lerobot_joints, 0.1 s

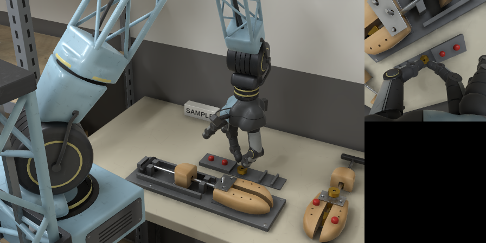R joints 28 31 22 125 -24 28 -57, 572 -86 54, 0 0 -100, 36 93 0, 6, tips 0 -16 175, 30 124 157, 0 14 178, -30 125 157. Torso joints 470. Camera -390 -672 795, 67 55 -49, 63 -78 -1
{"j1.pos": 27.9, "j2.pos": 30.7, "j3.pos": 21.8, "j4.pos": 125.1, "j5.pos": -23.8, "j6.pos": 28.2, "j7.pos": -56.9, "grip.pos": 4, "thumb_x.pos": 0.0, "thumb_y.pos": -15.9, "thumb_z.pos": 175.3, "index_x.pos": 30.3, "index_y.pos": 124.2, "index_z.pos": 157.2, "middle_x.pos": 0.0, "middle_y.pos": 13.5, "middle_z.pos": 177.7, "ring_x.pos": -30.3, "ring_y.pos": 124.5, "ring_z.pos": 156.9, "t1.pos": 470.0}

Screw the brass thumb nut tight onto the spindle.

{"j1.pos": 27.8, "j2.pos": 31.7, "j3.pos": 21.3, "j4.pos": 125.2, "j5.pos": -24.1, "j6.pos": 26.9, "j7.pos": -56.7, "grip.pos": 5, "thumb_x.pos": 0.0, "thumb_y.pos": -16.5, "thumb_z.pos": 175.3, "index_x.pos": 30.3, "index_y.pos": 125.1, "index_z.pos": 157.3, "middle_x.pos": 0.0, "middle_y.pos": 13.3, "middle_z.pos": 177.4, "ring_x.pos": -30.3, "ring_y.pos": 124.6, "ring_z.pos": 156.7, "t1.pos": 470.1}
